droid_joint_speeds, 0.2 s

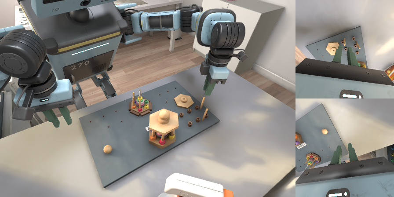R joints 149 47 -91 106 -70 101 -100, 487 -226 166, 0 0 -100, -34 -94 0, 21. L joints 139 33 -90 70 98 -100 88, 632 248 125, 0 0 -100, 77 -64 0, 18. Torso joints 270. Base. Camera 850 -210 531, -56 44 -71, 62 79 1

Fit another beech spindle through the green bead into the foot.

[0.00, 0.00, 0.00, 0.00, 0.00, 0.00, 0.00, 0.81, -0.14, 0.05, -0.01, 0.10, -0.08, 0.12, 0.04, 0.84, 0.000, 0.000, 0.000, 0.00]
